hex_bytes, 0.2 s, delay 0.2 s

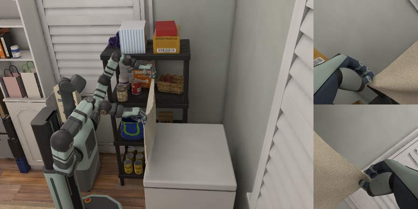R -97 742 1080, 50 86 3, 86 -51 6, 0, tips 14 41 101, 18 54 105, 4 52 104, -10 48 102. L -53 742 1595, 44 89 -10, -89 45 3, 0, tips 13 -41 101, 19 -45 104, 4 -46 104, -11 -42 102. Camera 1127, -2 51 86, 100 3 0

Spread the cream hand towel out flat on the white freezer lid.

800800800800800800FFF800800800800800800800800800800800800800800800800800800FE8800800800800800800800800800800800800
